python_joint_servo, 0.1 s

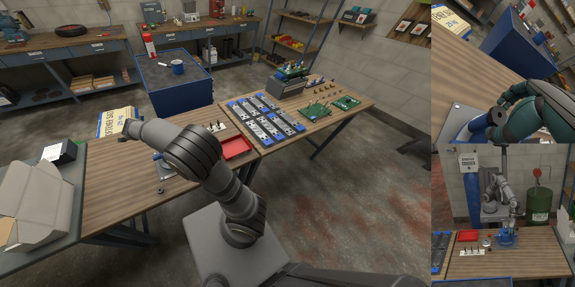R joints -45 25 -18 95 -31 44 76, 526 184 129, -1 2 -100, 90 -44 -2, 38, tips 12 14 105, 20 64 105, 6 64 105. Torso joints 513. Base. Camera 7 125 659, 56 -28 -78, -45 -89 0
arm.servo_j([-0.781, 0.436, -0.315, 1.653, -0.543, 0.766, 1.319])
arm.gripper.move(0.038)
arm.move_thumb(0.012, 0.014, 0.105)
arm.move_index(0.020, 0.064, 0.105)
arm.move_middle(0.006, 0.064, 0.105)
torso.move(0.513)
base.move(0.000, 0.000, 0.000)

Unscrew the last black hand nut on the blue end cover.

arm.servo_j([-0.841, 0.698, -0.395, 1.271, -0.409, 1.278, 1.763])
arm.gripper.move(0.033)
arm.move_thumb(0.012, 0.018, 0.105)
arm.move_index(0.020, 0.061, 0.105)
arm.move_middle(0.006, 0.061, 0.105)
